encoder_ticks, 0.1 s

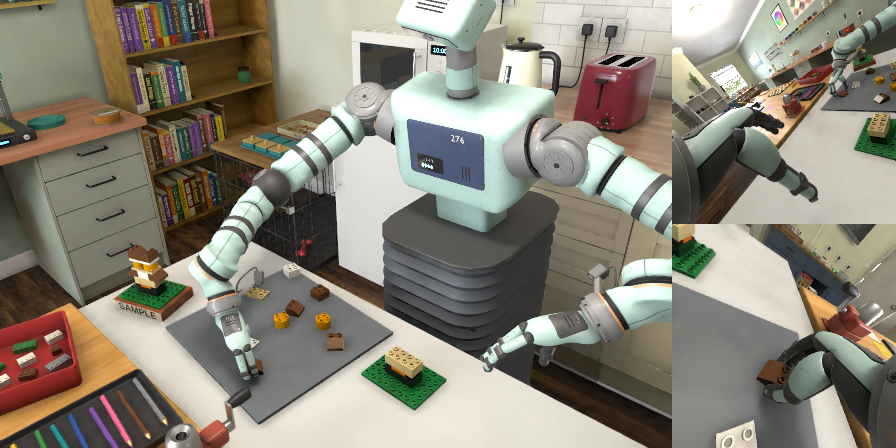R joints 65 31 -47 57 104 -67 -13, 617 -87 23, -14 9 -99, 54 84 0, 30, tips 13 17 105, 18 60 105, 4 60 105. L joints 4 74 14 109 125 -63 -2, 465 357 200, 10 -39 -91, -82 48 -30, 81, tips 13 10 103, 18 -89 104, 3 -90 105. Torso joints 193. Base. Camera 1036 581 739, -62 -62 -48, -69 72 -5
2786,2402,1515,2702,3231,1280,1898,30,13,17,105,18,60,105,4,60,105,2098,2887,2203,3284,3475,1335,2021,81,13,10,103,18,-89,104,3,-90,105,193,0,0,2048

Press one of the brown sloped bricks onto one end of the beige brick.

2787,2402,1514,2702,3230,1281,1898,14,13,16,105,18,54,105,4,55,105,2098,2887,2203,3283,3475,1335,2021,81,13,10,103,18,-89,104,3,-89,105,193,0,0,2048
